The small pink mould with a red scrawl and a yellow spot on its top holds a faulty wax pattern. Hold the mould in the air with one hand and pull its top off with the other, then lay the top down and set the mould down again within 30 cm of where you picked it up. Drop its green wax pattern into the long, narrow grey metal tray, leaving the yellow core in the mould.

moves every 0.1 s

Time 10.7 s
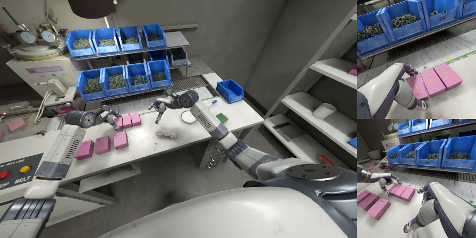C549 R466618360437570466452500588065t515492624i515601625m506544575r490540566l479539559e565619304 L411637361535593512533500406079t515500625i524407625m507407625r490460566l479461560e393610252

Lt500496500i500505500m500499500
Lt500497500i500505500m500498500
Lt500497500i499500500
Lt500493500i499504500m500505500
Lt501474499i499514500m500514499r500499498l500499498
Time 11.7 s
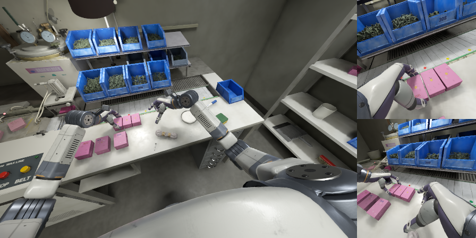C549 R466618360437570466452500588065t515492624i515601625m506544575r490540566l479539559e565619304 L411635361535593512533500406068t515494625i524412625m506411625r490460561l479461555e393610252

L500473500r500500497l500500498
R499501499 L502465499
R495502497 L510464495501499500500r500499497l500499498
R490504495 L521471489501497500500
R485505492 L535481481500495500500
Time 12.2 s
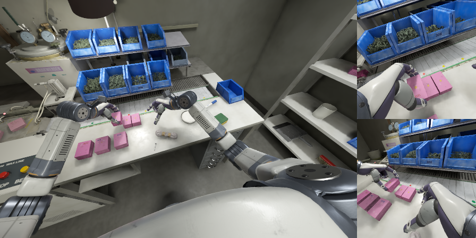C549 R464619358437570466452500588065t515492624i515601625m506544575r490540566l479539559e564620304 L416621359535593514535501406068t515494625i524412625m506411625r490460557l479460552e391607254

R482506490 L546488475500493499500r500499499l500499499
R481507489 L552492472500492499500
R482507490 L552492472500492500500
R485506491 L543493477499493500500t503451487r499499499l500499499
R489504494 L531496483499495500500
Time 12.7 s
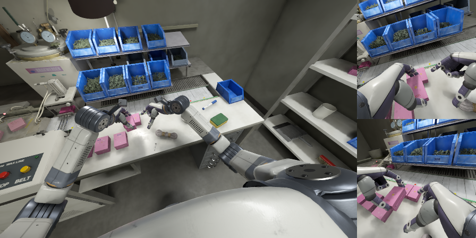C549 R456622354437570466452500588065t515492624i515601625m506544575r490540566l479539559e558622302 L439617347533593518547500412068t515494625i524412625m506411625r490458556l478458551e398614253

R494502497 L516498492
L506499497r500498500
R500500500499500500500
hold
hold
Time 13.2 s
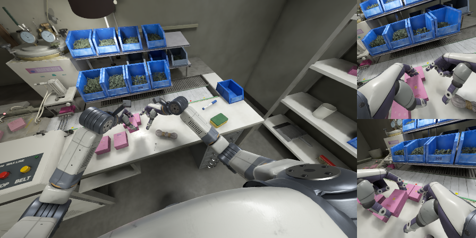C549 R455622353437569465452501588065t515492624i515601625m506544575r490540566l479539559e557622302 L441617346533593518548500412068t514494625i524412625m506411625r490457556l478458551e400615253

R497499497500501500500
R492499494
R487500489500502500500
R484500488501502500500
R483500488e492502498
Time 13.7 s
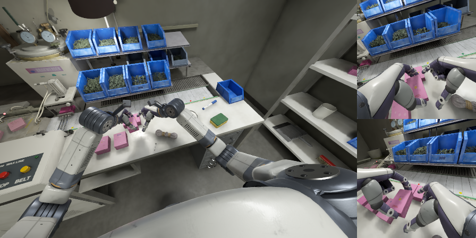C549 R450622350436569467454500589065t515492624i515601625m506544575r490540566l479539559e555623300 L441617346533593518548500412068t514494625i524412625m506411625r490457556l478458551e400615253

R485499491500501500500e497497504
R488499494e499497506
R492500496
hold
R498500499
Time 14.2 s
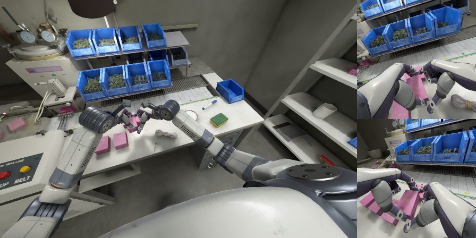C549 R445622347436569467455500589065t515492624i515601625m506544575r490540566l479539559e553622302 L441617346533593518548500412068t514494625i524412625m506411625r490457556l478458551e400615253

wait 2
Rt500505500i500494500
hold
Rt500505500i500495500
Rt500504500i500495500
Rt500505500i500495500
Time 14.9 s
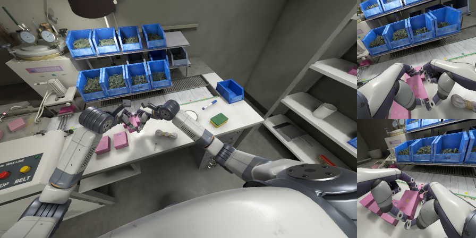C549 R445622347436569467455500589055t515498624i515593625m506544575r490540566l479539559e553622302 L441617346533593518548500412068t514494625i524412625m506411625r490457556l478458551e400615253

Rt500505500i500495500
Rt500504500i500499500
Rt500504500
Rt500504500
Rt500507500i500491500m500500499
Rt501526498i502472498m500500497r500501498l500500498
Rt503543492i504455492r500500497
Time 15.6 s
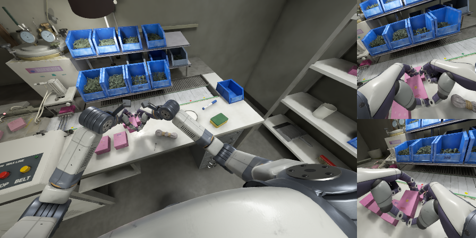C549 R445622347436569467455500589046t515505624i515589625m506544573r490540565l479539559e553622302 L441617346533593518548500412068t514494625i524412625m506411625r490457556l478458551e400615253

Rt504549488i505451488m500500497r500500497l501500497 L500498500
Rt504550487i505450486m500500497r500500497 L499496500
Rm500500497r500500497l501501498 L498493499
Rm500500497r500500497l500500498 L498491498t505451487
Ri499448485m500500497r500500497l500500498 L497489498
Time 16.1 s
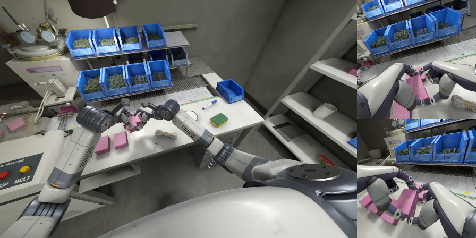C549 R445622347436569467455501590043t514509624i523590625m506544569r490540561l479540555e553622302 L441615345533593518548500412068t514494625i523412625m506411625r490457556l478458551e400614254

Rt508546488i496447485m500500497l500500498 L496489498
Rt510546487m500500497r500501498l500501498 L493489497e492493501
L490489495
Rm500501498r499501498l500501498 L481489490
L471489485
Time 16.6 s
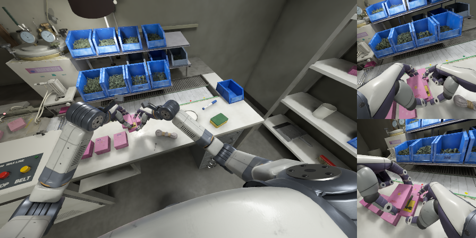C549 R445622347436569467455500589044t518509625i514591624m506544564r490541557l479541552e553622302 L437609343533593518548500412068t515494625i524412625m506411625r490457556l478458551e396612253

Rt502546487m500501498r499501499l500501499 L465491483
L469492485
L480496489
Rt502546487r500502499 L491498495
L498499499
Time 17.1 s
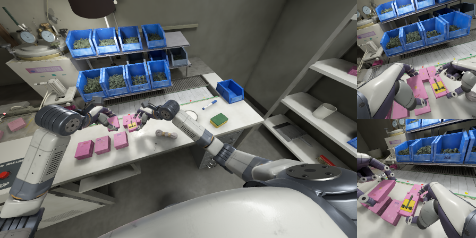C549 R445622347436569467455500589044t517509625i514591624m506545563r490542556l478542551e553622302 L425607337533593518548500412068t515494625i524412625m506411625r490457556l478458551e389609246

hold
Rt501546487
R501500501 L499501501
R506501508500497501500 L493505504500501500500
R513503517500493501500 L484512510500503500500
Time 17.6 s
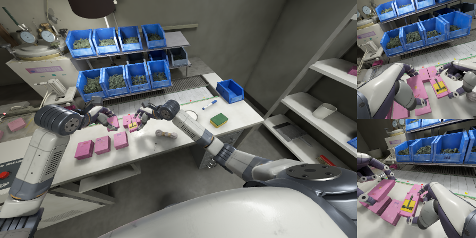C549 R445622347436569467455500589044t515509624i514591624m506545563r490543556l478542551e553622302 L424607337533593518548500412068t515494625i524412625m506411625r490457556l478458551e389609245

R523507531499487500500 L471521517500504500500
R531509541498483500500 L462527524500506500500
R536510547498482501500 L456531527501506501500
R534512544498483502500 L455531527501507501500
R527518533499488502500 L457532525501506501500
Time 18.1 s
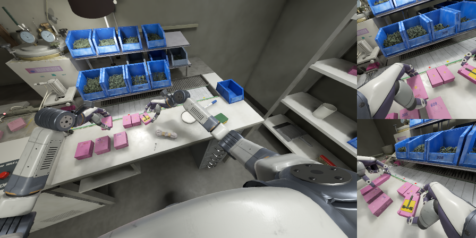C549 R460626365446567450433502575044t514509624i514591624m506545562r490543556l478542551e558612314 L407619348534593515539500408068t515494625i524412625m506411625r490457556l478458551e386608243

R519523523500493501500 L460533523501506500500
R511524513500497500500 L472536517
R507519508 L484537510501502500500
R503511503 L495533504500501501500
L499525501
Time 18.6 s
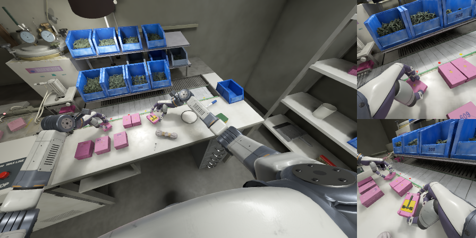C549 R466635372448567446429501570044t514509624i514591624m506545562r490543556l478542551e556611316 L395634355536593513533501406032t517472623i523428624m506423623r490457556l478458551e388609244

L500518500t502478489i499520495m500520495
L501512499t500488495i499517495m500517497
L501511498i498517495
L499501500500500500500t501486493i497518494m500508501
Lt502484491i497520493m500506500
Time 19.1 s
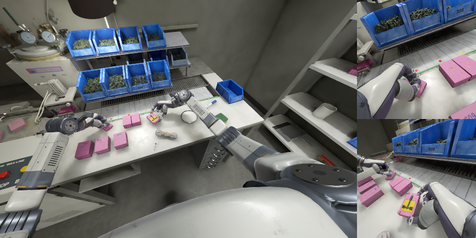C549 R466635372448567446429501570044t514509624i514591624m506545562r490543556l478542551e556611316 L394638356534593515533503406000t518447615i522442623m506450617r490457556l478458551e388610245

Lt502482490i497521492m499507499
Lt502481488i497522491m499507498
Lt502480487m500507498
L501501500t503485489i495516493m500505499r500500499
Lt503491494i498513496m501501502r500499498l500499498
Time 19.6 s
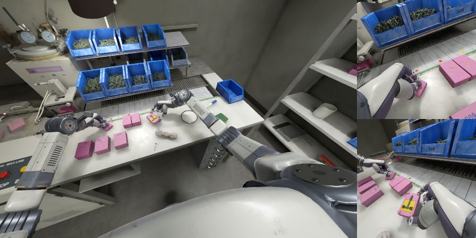C549 R466635372448567446429501570044t514509624i514591624m506545562r490543556l478542551e556611316 L394638356534593515533503406000t515442614i522448623m505457616r490457556l478458551e388609244

Lt499525508i503491504m500484509r500501502l501501502
L501499500t497537507i503479504m502472509r500503508l501503506
L501495500t497546507i502466504m501460509
L500489500t496548504i501466502m501449506l500501504
L500484501499498500500t499532500i499471497m500456501r500500502
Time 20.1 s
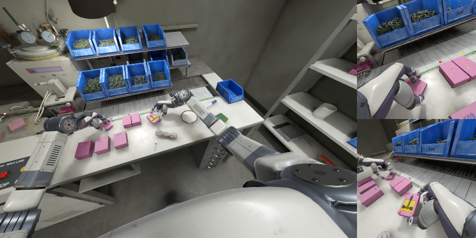C549 R466635372448567446429501570044t514509624i514591624m506545562r490543556l478542551e556611316 L394636356534593514533503406056t513489623i527416629m506420625r490459563l478461556e388609245

L499481501500494500500t500518500i498484497m500471498r500500502l500500502
L499483501500490500500t501506500m500493499r500500502
L499490502500486499500t501502501i499498500m500504501r500500502l501500502
L499496503499482499500
L498498503499480499500
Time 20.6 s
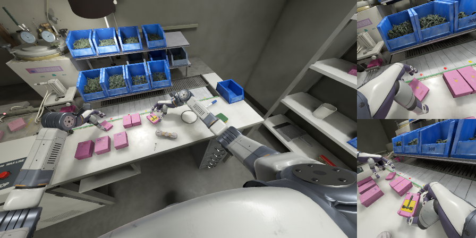C549 R466635372448567446429501570044t514509624i514591624m506545562r490543556l478542551e556611316 L394630357532593520549502413093t514507623i525399626m506399625r490459566l479461559e389609246

L498498503499480500500m500502501l500500501
L499498503500480500500t501499500i499501499
L499499503500480500500t501499501m500501500
L498500503499480500500
L498499503499481500500
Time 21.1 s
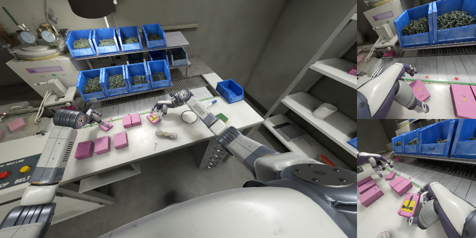C549 R466636372448567446429501570044t514509624i514591624m506545562r490543556l478542551e556611316 L392629358524593529575500434090t515506624i524401625m506401625r490459566l479461560e394613249

L499499502499484500500
L500499501500489500500
L499500501500494500500
hold
hold
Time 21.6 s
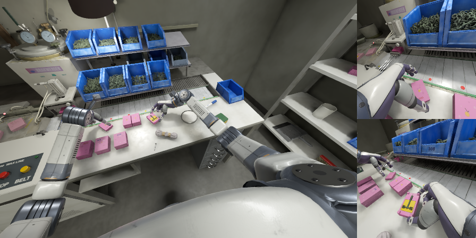C549 R466636372448567446429501570044t514509624i514591624m506545562r490543556l478542551e556611316 L392629359519593532585500448090t515506625i524401625m506401625r490459566l479461560e398614252

hold
L501504500500501500500
L501509501
L501516501500502500500
L501518501500502500500
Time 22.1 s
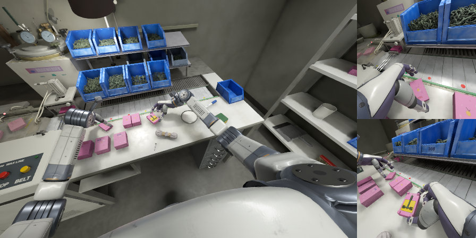C549 R466636372448567446429501570044t514509624i514591624m506545562r490543556l478542551e556611316 L392633360520593531584500446090t515506625i524401625m506401625r490459566l479461560e398615252

L500519500500502500500
L500517500
L500513500
L500510500
hold
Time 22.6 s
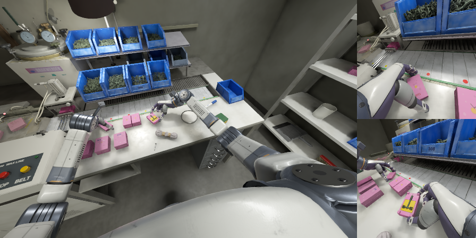C549 R466636372448567446429501570044t514509624i514591624m506545562r490543556l478542551e556611316 L392640360520593531584500445090t515506625i524401625m506401625r490459566l479461560e400616250

hold
hold
Lt500496500i500506500m500505500
hold
L500500500i500505500m500505500
Lt500497499i500506500m500505500
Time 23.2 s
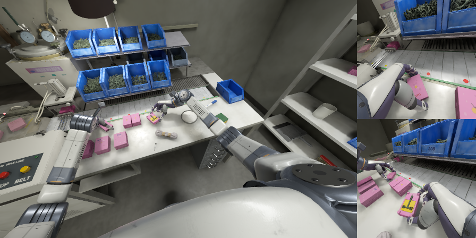C549 R466636372448567446429501570044t514509624i514591624m506545562r490543556l478542551e556611316 L392640360520593531584500445080t515501625i524407625m506407625r490459566l479461560e400617250

Lt500497499i500506500m500505500
Lt500496500i500506500m500505500
Lt500494500i500506500m500505500
Lt500498500i500501500m500505500
Lt500490501i500505501
Lt501470498i499514499m500512498r500500498l500500498
Rt505545488i506445486 Lt503453492i498523498m500520496r500500497l501500497
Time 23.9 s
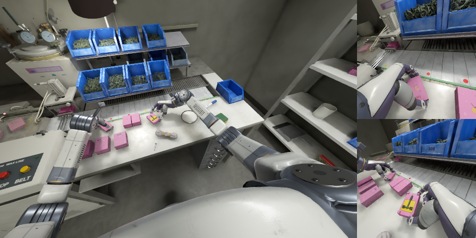C549 R466636372448567446429501570044t514509624i515591624m506545562r490543556l478542551e556611316 L392640360520593531584500445069t515497624i524414625m506413625r490459565l478461559e400617250

Lt504449488i498526496m500524494r500500497
L500496500t504449487i498527496m499525494r500500497l501499497e496497500
L500490500r500500497
L500480500r500500497l500500498
Rt508545487 L500472499500502500500r500500497l500500498
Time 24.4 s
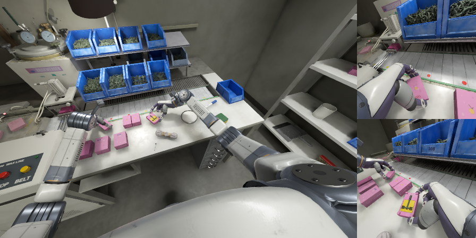C549 R466636372448567446429501570044t513510624i520591625m506545562r490543556l478542551e556611316 L392635360520593531584500445068t515495624i523413625m506413625r490459560l479460554e398615250

L500471498500505500500
L500479497500511500500r500499497l500499498
L501490496500516500500
Rt508545487 L501496496500519500500
L502498496500520500500r500499499l500499499
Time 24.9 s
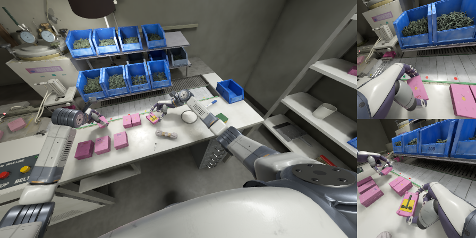C549 R466636372448567446429501570044t516510624i520591625m506545562r490543556l478542551e556611316 L393628358526593527572500431068t515495624i523413625m506413625r490459557l478459552e393612249

L502499495500520500500
L502499495500520499500
L502499495500521499500r499499499
L501500496500520500500
L501504496500518500500
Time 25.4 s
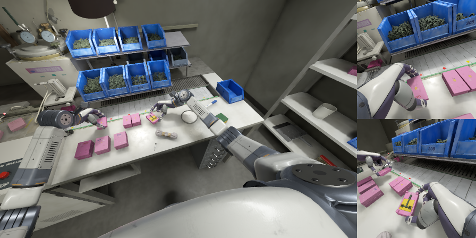C549 R466636372448567446429501570044t519510624i519591625m506545562r490543556l478542551e556611316 L394628355534593516542500409068t515495624i523413625m506413625r490457556l478458551e388608246

L502512497500514500500
L502523498500509500500
L501528499500504500500
L501527499
L500519500
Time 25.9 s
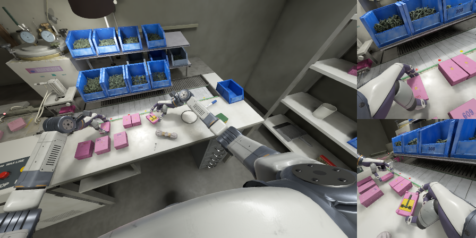C549 R466636372448567446429501570044t519510624i519591625m506545562r490543556l478542551e556611316 L394638354536593512532500405068t515495624i523413625m506413625r490457556l478458551e388609245

L500512500
L500506500
hold
hold
hold
L500500500
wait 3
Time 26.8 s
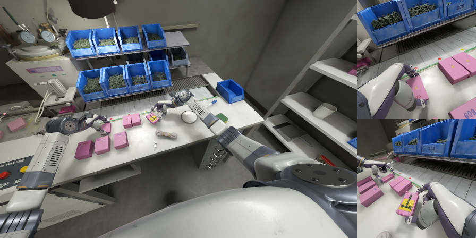C549 R466636372448567446429501570044t519510624i519591625m506545562r490543556l478542551e556611316 L394640355535593512532500405068t515495624i523413625m506413625r490457556l478458551e389610244

L500500500
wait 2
Rt505545487i501444485
Lt502463494i499519498m500518497
R500502500 Lt500489500i500506500m500505500
R500503500 Lt500501500i500499500m500499500
R500506500 Lt500503500i500497500m500497500
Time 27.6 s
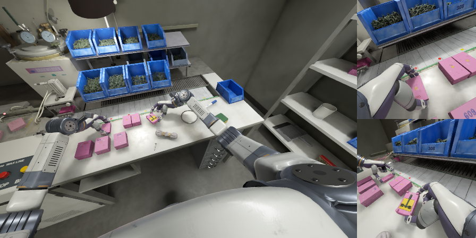C549 R466636372448567446429501570044t521510624i517591625m506545562r490543556l478542551e556611316 L394640355535593512532500405071t515498624i524413625m506412625r490457556l478458551e389610244

R500507501 Lt500505499i500495500m500495500r500500501
R500508501 Lt500512499i500488500m500486500r500502503l500500503
R500507501 Lt500507500i500491500m500491500r500502506l501502505
R501506500 Lt500502501i500497500m500498500r500500504l501503504
R501506500t501545487 Lt500497501r500500502l501502504
